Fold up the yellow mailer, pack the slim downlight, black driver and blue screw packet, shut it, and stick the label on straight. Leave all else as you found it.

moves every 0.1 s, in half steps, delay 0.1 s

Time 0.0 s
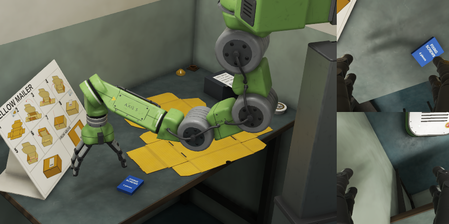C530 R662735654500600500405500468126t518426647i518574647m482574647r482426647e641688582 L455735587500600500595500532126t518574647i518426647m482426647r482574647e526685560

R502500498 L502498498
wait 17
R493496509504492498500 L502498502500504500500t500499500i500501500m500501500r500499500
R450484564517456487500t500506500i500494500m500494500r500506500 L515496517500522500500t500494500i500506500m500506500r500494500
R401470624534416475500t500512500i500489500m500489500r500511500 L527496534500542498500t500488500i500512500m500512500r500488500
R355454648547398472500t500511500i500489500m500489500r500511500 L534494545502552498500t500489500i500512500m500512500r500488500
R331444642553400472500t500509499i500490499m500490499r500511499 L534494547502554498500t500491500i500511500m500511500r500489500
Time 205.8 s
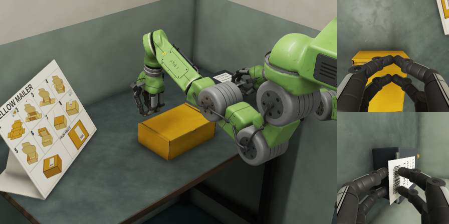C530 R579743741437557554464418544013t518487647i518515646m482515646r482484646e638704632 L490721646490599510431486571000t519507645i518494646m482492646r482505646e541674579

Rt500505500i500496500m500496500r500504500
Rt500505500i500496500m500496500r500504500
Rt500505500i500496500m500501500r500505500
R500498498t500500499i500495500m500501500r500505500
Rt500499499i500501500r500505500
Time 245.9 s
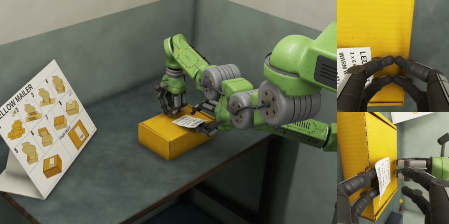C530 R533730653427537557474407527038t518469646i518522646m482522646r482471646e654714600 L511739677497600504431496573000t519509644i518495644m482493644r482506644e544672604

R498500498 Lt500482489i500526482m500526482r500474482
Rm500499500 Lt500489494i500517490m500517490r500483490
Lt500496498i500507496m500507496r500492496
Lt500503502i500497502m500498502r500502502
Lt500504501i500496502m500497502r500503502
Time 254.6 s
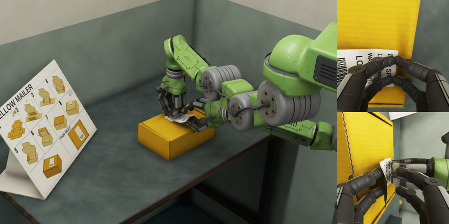C530 R527731658429537559475407528020t518477647i518512646m482512646r482479647e645715602 L511739675498600503429496570000t519508644i518497644m482494644r482505644e544672603

R544498452t500496500i500507501m500507501r500495500 Lt499490497i500513495m500514495r500486494
R529500466t500498501i500512501m500512501r500496501 Lt500489496i500515493m500516493r500484493
R511500487t500495500i500514500m500515500r500492500 Lt500488495i500517492m500518492r500483492
Ri500510500m500510500r500493500 Lt500486494i500518491m500519491r500481491
Rr500494500 Li500519490m500520490r500480490
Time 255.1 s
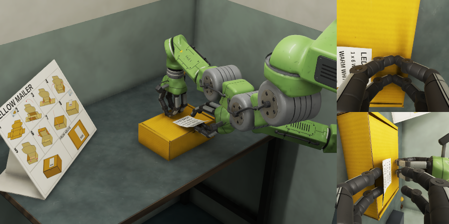C530 R534731651428537559475407528034t518474647i518524647m482524647r482474647e654715601 L511739676497600503428496570000t519507645i518497645m482494645r482505645e544672603

Rr500496500 Lt500485493i500521489m500522489r500479489
Lt500484493i500522488m500523488r500478488
Rr500499500 Lt500483492i500523487m500525487r500476487
Rr500501500 Lt500482491i500524486m500526486r500475486
Lt500481491i500526485m500527485r500474485
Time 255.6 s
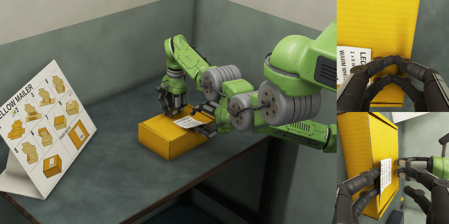C530 R534731651428537559475407528039t518472646i518527647m482527647r482469647e654715601 L511739676497600503428496570000t519507646i518497646m482495646r482505646e544672603

Rr500502500 L502500494498502498500t500480490i500527484m500528484r500472484
Rr500502500 L502480494498508498500t500480489i500528483m500529483r500471483
R491498509500498500500r500502500 L502470496500508500500t500479488i500529481m500529481r500470481
R478498526500494500500r500502500 Lt499478488i500530480m500531480r500469480
R467498539500494500500r500502500 L502492494t499478487i500531479m500532479r500468479
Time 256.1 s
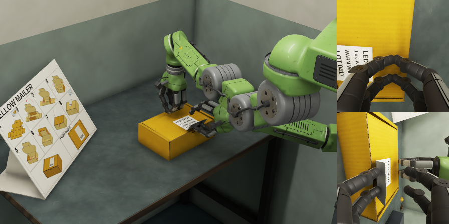C530 R531731653427537558474407528039t518472646i518527647m482527647r482471647e652715601 L512735675497600503431496573000t519506646i518496646m482495646r482505646e545671603

R462498545500494500500 Lt500477486i500532478m500533478r500467478
R471498536500494500500r500502500 Lt500476486i500533477m500534477r500466477
R486498519 Lt500476485i500534476m500534476r500465476
R498498502 Lt500475485i500535475m500535475r500464475
Lt500481489i500528482m500528482r500472482
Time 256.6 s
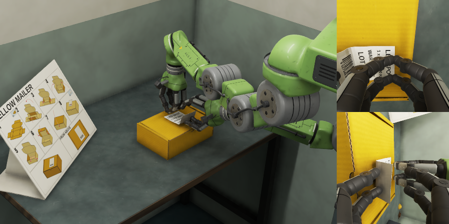C530 R525731661425537555473407527039t518472646i518527647m482527647r482473647e646714602 L511735675498600503431496573000t519506646i518496646m482495646r482504646e545671603

Lt500488493i500519489m500519489r500481489
Lt500495497i500509495m500509495r500491495
L500500498t500500498i500502498m500502498r500498498
R500498500 L498500500t500499499
R500490498r500499500 L498500500t500499499i500502499
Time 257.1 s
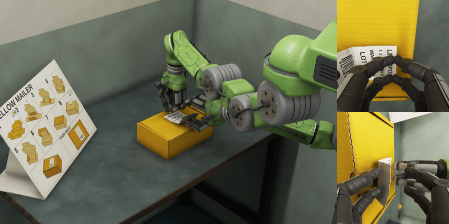C530 R525731661425537555473407527039t518472646i518527647m482527647r482473647e646714602 L511735675498600503431496573000t519508646i518496646m482494646r482506646e545671603

R500486500 L496500500500498500500
R496490506 L496500500m500503499
R493496509 L496500502500498500500
R496498506 L500500500500498500500
Lt500498499
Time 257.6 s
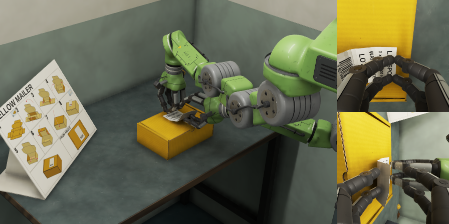C530 R524729662425537555473407527039t518472646i518527647m482527647r482473647e644714603 L510736676498600502430497572000t519509646i518495646m482493646r482506646e544669604

hold
hold
hold
L500498498i500503499
L502502496
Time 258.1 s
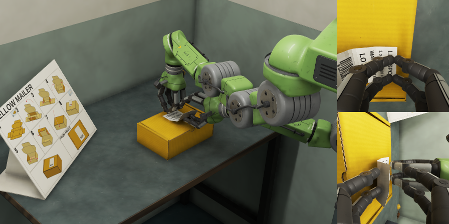C530 R524729662425537555473407527039t518472646i518527647m482527647r482473647e644714603 L510736676498600502430497571000t519509646i518495646m482493646r482506646e544669604

L505510490t500497499
L509518487
L507518489
L505518492
Rm500502500 L502516496
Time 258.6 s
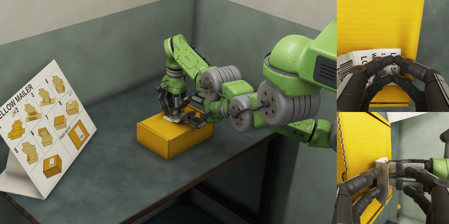C530 R525729662425537555473407527039t518472646i518527647m482526646r482473647e644714603 L511739675498600503430496571000t519508646i518495646m482493646r482506646e545672603

L502516496t500491496i500512494m500512494r500488494
Lt500481491i500525485m500526485r500474485
Lt500474485i500534476m500535476r500465476
L502516496i500534476
hold
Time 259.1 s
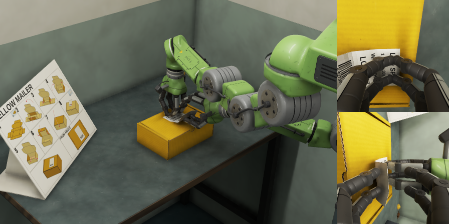C530 R524729662425537555473407527039t518472646i518527647m482528646r482473647e644714603 L511739675497600503430496571000t519506645i518496645m482495645r482504645e545673603

Lm500534477r500466477
R502500496
R509502491
R517502483 Lt499475486i500535476m500535477r500465477
R522502480
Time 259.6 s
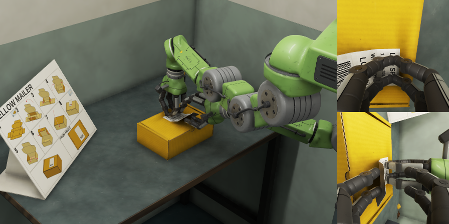C530 R526730661425537555473407527039t518472646i518527647m482528646r482472647e645714602 L511739675497600503430496571000t519506645i518496645m482495645r482504645e545673603

R518502479
R509504489 Lr500465476
R502500496
hold
hold
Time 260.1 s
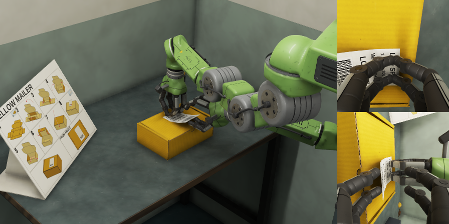C530 R529730658425537555473407527039t518472646i518527647m482528646r482472647e649714601 L511739675497600503430496571000t519505645i518496645m482495645r482504645e545673603

R513500487
R524500476
R531502470
R526500472
R518500481
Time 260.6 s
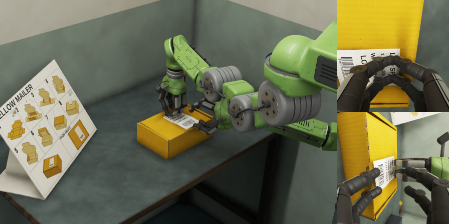C530 R534730653425537555473407527039t518472646i518527647m482528646r482472647e654714600 L511739675497600503430496571000t519505645i518496645m482495645r482504645e545673603

hold
hold
hold
hold
R528496526499500486500 L500514496
R558492551497498470500 L498512498
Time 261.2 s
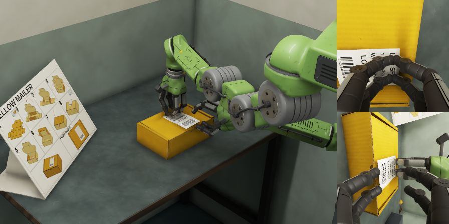C530 R535730652425537555473407527039t518472646i518527647m482528646r482472647e656714600 L511739675497600503430496571000t519505645i518496645m482495645r482504645e545673603

R567488566495498461500 L496512502498504498500t500476485
R560486571493498461500 L492512505500506500500
R550482578493498461500 L492512505500506500500
R541480584493498459500
R535478587495498459500 L498512498
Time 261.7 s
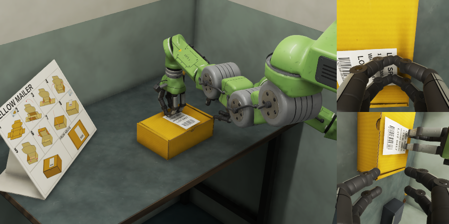C530 R550728668439560552447421529039t518472646i518527647m482528646r482472647e653707598 L510739676497600503432496574000t519505645i518496645m482495645r482504645e543670605

R533478589495500459500e427478556
R533478587493500459500e428476564
R531478581495500463500e434478569
R520484552496500476500
R508494519
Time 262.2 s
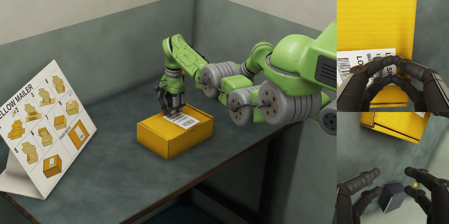C530 R559723690462580547423445531039t518472646i518527647m482528646r482472647e636701612 L510739676497600503433496574000t519505645i518496645m482495645r482504645e543670605

Lt500479487i500532479m500532479r500469479
R500500498 Lt500485492i500523487m500523487r500477487
Lt500492496i500514493m500514493r500487493
Lt500500499i500503499m500503499r500497499
R498502500 Lt500500499i500502499m500502499r500498499
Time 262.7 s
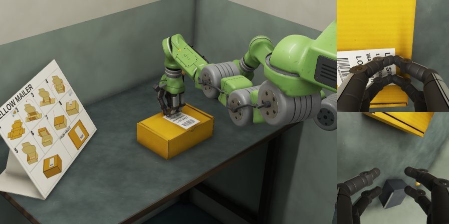C530 R561722693466582547420449532039t518472646i518527647m482528646r482472647e633700615 L510739677497600503433496574000t519506646i518496646m482495645r482505646e543670605

Lt500500499i500502499m500502499r500498499
Li500502499m500502499r500498499
Lm500502499r500499499
hold
Lm500501499
L505512492498498500500
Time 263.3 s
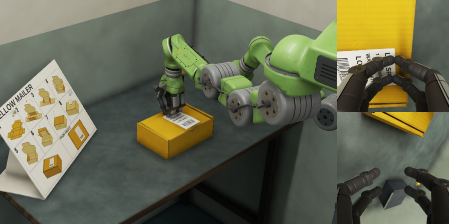C530 R560722693466582547420449532039t518472646i518527647m482528646r482472647e633700615 L510739677497600503433496574000t519509645i518495645m482494645r482506645e543670605

R498500498 L509514487498494498500
L518516479500494498500t500489495i500514493m500514493r500486493
L527516470t500480489i500526483m500527483r500473483
L533516463t500476485i500530477m500531477r500469477
L536514459t500475485i500529478m500531478r500469478
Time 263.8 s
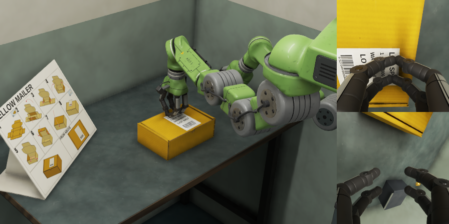C530 R560723693466582547420449532039t518472646i518527647m482528646r482472647e633700614 L513739674496600504430495572000t519509645i518499644m482495644r482505644e546675601

L535514461i500529479m500532478r500468478
L535514463t500474486m500532479
L535514463i500530479r500467478
L535514463m500533479
L535514463
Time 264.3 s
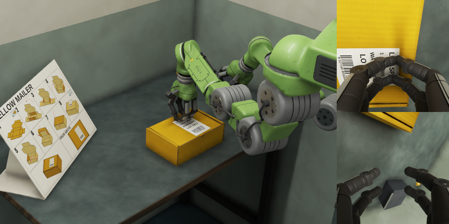C530 R560723693466582547420449532039t518472646i518527647m482528646r482472647e633700614 L521739666496600504431494572000t519509645i518499643m482495644r482504644e551682592

L535516463t499473485m500534478r500466478
L529516468i500530479
L518516479
Lt500472485r500465477
Li500531478m500535477
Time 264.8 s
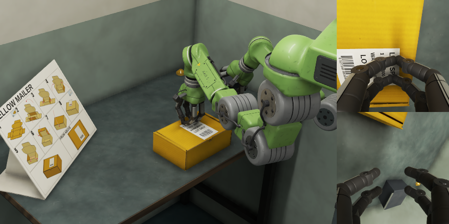C530 R560723693466582547420449532039t518472646i518527647m482528646r482472647e633700614 L526739661496600505430494572000t519509646i518500644m482495645r482505645e556686586

hold
L507508493
L507490493496498498500r500465476
L516482481496500498500
L529482464
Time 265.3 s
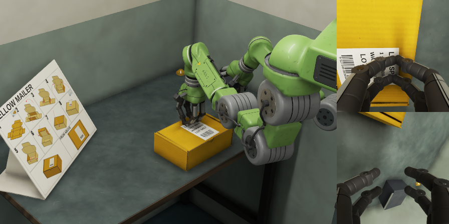C530 R560723693466582547420449532039t518472646i518527647m482528646r482472647e633700614 L527738660497600503430496571000t519508646i518499645m482495645r482505645e556685586

L533502461500502500500
L520524476
L507530493
L500518500
Li500533476
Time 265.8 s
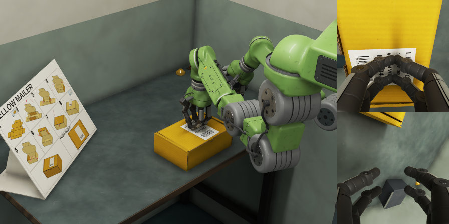C530 R560722693466582547421449532039t518472646i518527647m482528646r482472647e633700614 L532739654497600503431495572000t519507646i518498645m482495645r482505645e559688581

hold
L502506498
L502488498
L511480487
L529482468
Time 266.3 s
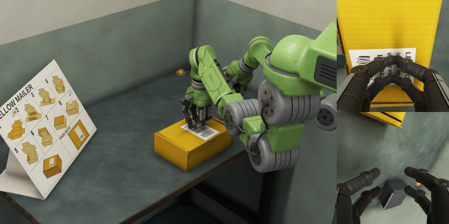C530 R560723693466582547420449532039t518472646i518527647m482528646r482472647e633700615 L532738655497600502431496572000t519507646i518498645m482495645r482505646e559687581

L535502463
L522524476
L507530493
L500518500
Lt499477487i500530480m500531479r500468479
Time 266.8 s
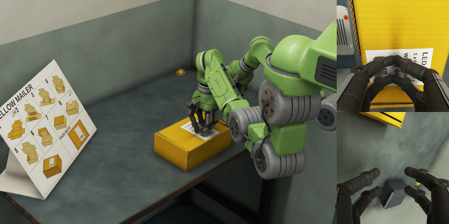C530 R560722693466582547421448532039t518472646i518527647m482528646r482472647e633700614 L537739649497600503431495572000t519506646i518497645m482495645r482505645e562689575

Lt499475485i500533476m500534476r500465476
L500504498i500534476m500535476
L500486498
L511478489
L531480470t500474484r500464475
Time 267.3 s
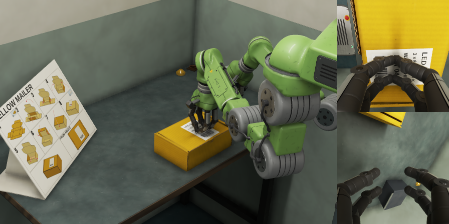C530 R560723693466582547420449532039t518472646i518527647m482528646r482472647e633700615 L537738649497600502431496572000t518507646i518497645m482495645r482505646e562689575

L535502463
L522524476
L507530493
hold
hold
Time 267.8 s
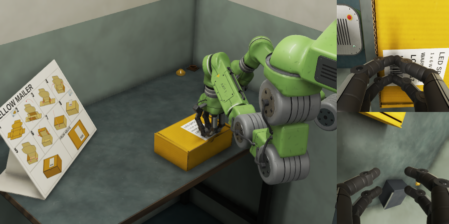C530 R560722693466582547421449532039t518472646i518527647m482528646r482472647e633700614 L542740644497600503431496572000t519506646i518497645m482495645r482504646e565691570

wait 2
L500512498
hold
L500498498t500479488i500530480m500531480r500469480
L500474498t500495495i500510492m500511492r500489492
L485452493t500514500i500484500m500486500r500514500
L458440480t500520501i500474502m500477501r500523501
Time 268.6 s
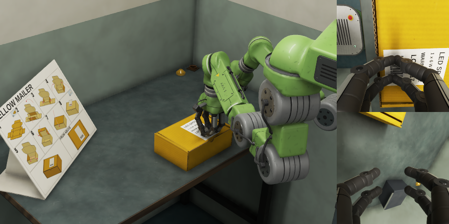C530 R560723693466582547420449532039t518472646i518527647m482528646r482472647e633700615 L542738644497600502431496572000t519508646i518498645m482495646r482505646e565690570

L436444469
L429448466i500485502
L426450468e470484503
R500500500 L426448470e467488505
L428450468
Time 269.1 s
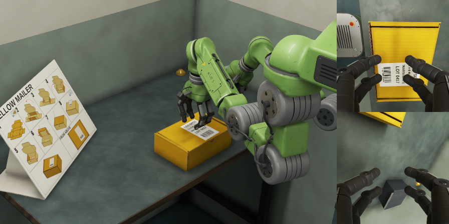C530 R560723693466582547421449532039t518472646i518527647m482528646r482472647e633701615 L525723637498600503431496572039t519527647i518472647m482473646r482527647e557683569

L430448468
L446460473
L473478486
L494494496
hold
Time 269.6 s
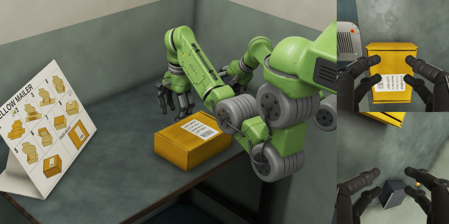C530 R560723693466582547420449532039t518472646i518527647m482528646r482472647e633701615 L512714632498600503431497572040t519528647i518472647m482472646r482528647e553678569

hold
L502500498
hold
L502500498
hold
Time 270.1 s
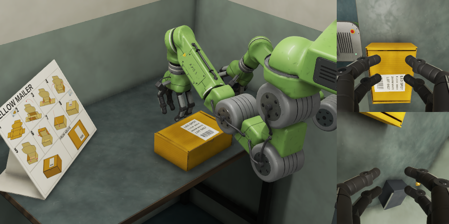C530 R560723693466582547420449532039t518472646i518527647m482528646r482472647e633701615 L512714632497600502431496572040t519528647i518472647m482472646r482528647e553678569

L502500498
hold
hold
hold
hold
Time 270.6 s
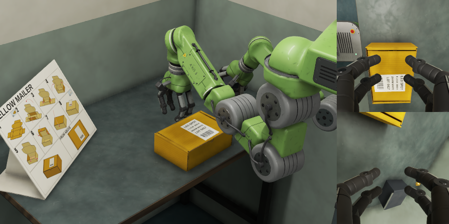C530 R560723693466582547420449532039t518472646i518527647m482528646r482472647e633701615 L512714632497600502431496572040t519528647i518472647m482472646r482528647e553678569

done
